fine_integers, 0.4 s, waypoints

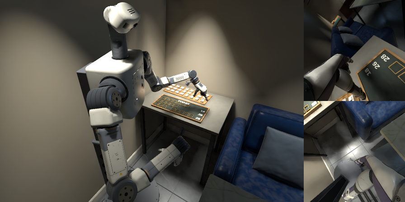R 286 -30 872, -74 26 -62, 68 25 -69, 96, tips 15 -12 123, 21 106 124, 4 106 125, -13 107 122, -28 104 102. L 467 597 907, 6 13 -99, -92 39 -1, 72, tips 15 12 123, 16 -105 124, 6 -43 75, -10 -40 66, -21 -39 60. Base. Camera 371 -681 1672, -21 81 -54, 97 24 -2
28582,-3039,87182,-14958,-17115,4004,9600,1495,-1202,12307,2112,10565,12424,395,10633,12532,-1255,10669,12163,-2815,10436,10223,46723,59746,90717,-16640,25177,1119,7172,1510,1227,12299,1556,-10549,12381,623,-4341,7470,-1016,-4004,6640,-2143,-3876,5964,0,0,0

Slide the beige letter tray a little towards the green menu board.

28598,-3017,87203,-14954,-17121,4003,9600,1492,-1200,12307,2113,10562,12425,393,10631,12533,-1256,10666,12164,-2816,10434,10224,35304,75439,92309,-15675,24040,2375,7170,1502,1195,12310,1572,-10563,12423,609,-4349,7481,-1022,-4017,6626,-2119,-3872,5952,6,-4,-1
